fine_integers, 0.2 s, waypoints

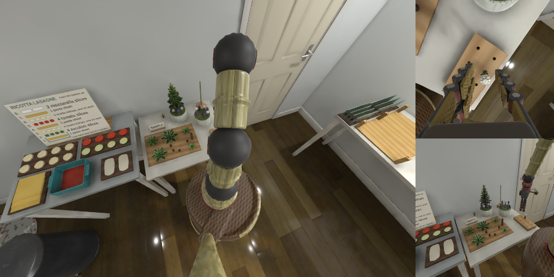R 268 -427 145, 1 0 -100, -7 -100 0, 37. Base. Camera 10 129 959, 27 -43 -86, -84 -54 0
26815,-42705,14468,31383,-1099,151,3656,0,0,0

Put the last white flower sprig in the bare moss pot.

24371,-42617,12685,31371,-368,36,3655,-8,-4,-1
